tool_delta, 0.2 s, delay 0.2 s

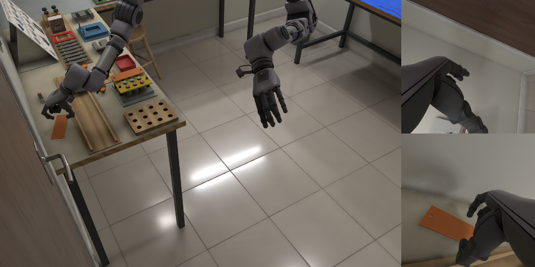R -577 942 1100, -2 100 0, -100 -2 2, 28, tips 15 17 110, 23 75 110, 5 44 73, -11 40 65, -27 38 59. L 192 699 805, 39 78 -49, 32 39 86, 96, tips 15 12 123, 26 -105 124, 5 -106 125, -16 -106 122, -40 -102 103. Base. Camera 1778, -1 69 73, 100 2 0

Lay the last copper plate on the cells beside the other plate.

R501502503500500500502t500499498i500502499m500500501r500500501l500500501 B500500500
